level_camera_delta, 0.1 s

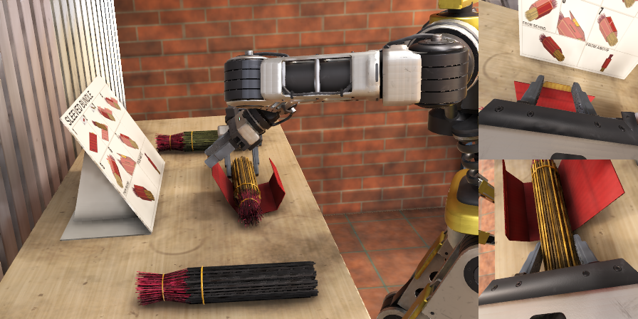R -15 513 1290, 4 78 -62, -100 0 -6, 57. L -84 428 1180, -79 61 -5, -6 0 100, 55. Base. Camera 544, -2 35 94, 100 5 0

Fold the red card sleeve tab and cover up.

R501505500500500500473 L491519501499500499476 B500500500
